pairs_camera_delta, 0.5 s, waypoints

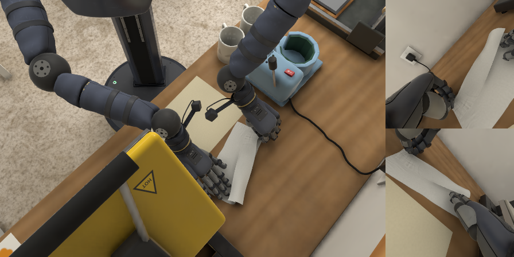R 17 124 885, -5 45 89, 79 57 -25, 30, tips 56 104 74, 26 144 97, 4 154 102, -18 145 97, -40 123 85. L 203 20 891, 23 38 90, -68 -59 42, 0, tips 16 -47 119, 21 -55 123, 4 -56 123, -12 -57 122, -28 -59 109. Camera 859, -1 -36 -93

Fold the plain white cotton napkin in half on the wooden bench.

R: position x=+0 y=+0 z=+0 rotation rx=+0.1 ry=-0.1 rz=+0.1 grip=-1 thumb thumb_x=+0 thumb_y=+0 thumb_z=+1 index index_x=+0 index_y=+0 index_z=+0 middle middle_x=+0 middle_y=-1 middle_z=+0 ring ring_x=+0 ring_y=+0 ring_z=+0 little little_x=+0 little_y=+0 little_z=+0 | L: position x=-10 y=-13 z=-8 rotation rx=+4.7 ry=-4.6 rz=+0.7 grip=+2 thumb thumb_x=+0 thumb_y=+7 thumb_z=+4 index index_x=+0 index_y=-1 index_z=+1 middle middle_x=+0 middle_y=-1 middle_z=+2 ring ring_x=+0 ring_y=+3 ring_z=+0 little little_x=+1 little_y=+3 little_z=+0
